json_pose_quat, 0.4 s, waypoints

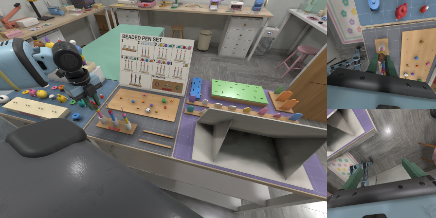R 390 -467 352, 0 0 -100, 0 -100 0, 110. L 364 477 123, -1 0 -100, 100 -7 -1, 20. Base. Head 30 48. Camera 184 39 514, 58 33 -74, 50 -87 0
{"right": {"position": [0.390, -0.467, 0.352], "rotation": [0.000, -1.000, 0.000, 0.000], "gripper": 0.110}, "left": {"position": [0.364, 0.477, 0.123], "rotation": [0.005, -0.732, -0.682, 0.004], "gripper": 0.020}, "base": [0.000, 0.000, 0.000], "head": [0.521, 0.839]}

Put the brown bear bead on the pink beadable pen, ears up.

{"right": {"position": [0.389, -0.467, 0.352]}, "left": {"position": [0.364, 0.477, 0.121], "rotation": [0.003, -0.729, -0.684, 0.002], "gripper": 0.034}, "head": [0.519, 0.839]}
